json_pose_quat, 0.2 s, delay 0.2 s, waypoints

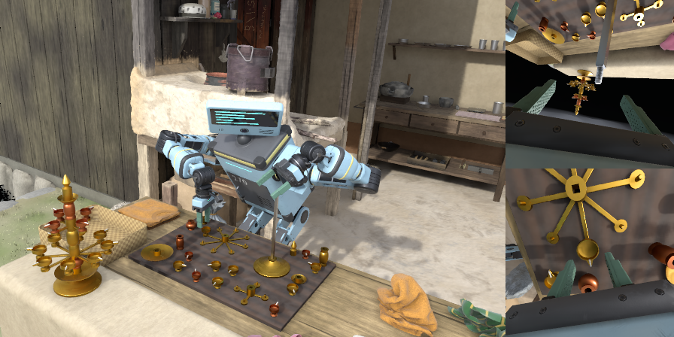R 455 65 78, 0 0 -100, 94 33 0, 50. L 464 408 344, 74 -34 -58, 41 91 0, 110. Base. Camera 1494 1248 900, -70 -62 -34, -67 74 5
{"right": {"position": [0.455, 0.065, 0.078], "rotation": [0.000, 0.578, 0.816, -0.002], "gripper": 0.050}, "left": {"position": [0.464, 0.408, 0.344], "rotation": [0.450, 0.187, 0.868, -0.099], "gripper": 0.110}, "base": [0.000, 0.000, 0.000]}

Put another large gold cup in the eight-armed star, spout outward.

{"right": {"position": [0.463, 0.039, 0.107], "rotation": [-0.002, 0.525, 0.851, -0.001]}, "left": {"rotation": [0.445, 0.187, 0.870, -0.098]}}
